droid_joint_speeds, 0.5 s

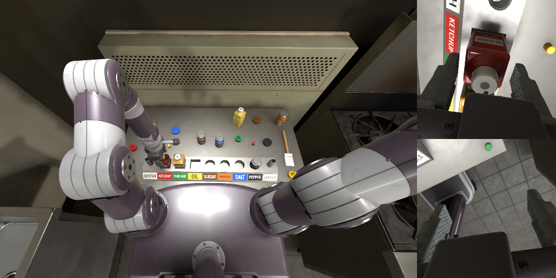R joints 69 5 29 119 0 27 -54, 164 -458 1073, 0 0 -100, -26 -97 0, 94. L joints 7 16 39 119 -9 6 92, 312 220 978, -1 2 -100, 100 -1 -1, 64. Torso joints 830. Base. Head 0 60. Camera 8 -1 1689, 50 0 -87, 0 -100 0

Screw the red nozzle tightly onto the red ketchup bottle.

[0.00, 0.02, -0.02, 0.01, 0.00, -0.02, 0.00, 0.00, 0.52, 0.21, -0.26, -0.37, 0.30, 0.41, -0.77, 0.36, 0.004, 0.000, 0.000, 0.000, 0.00, 0.00]
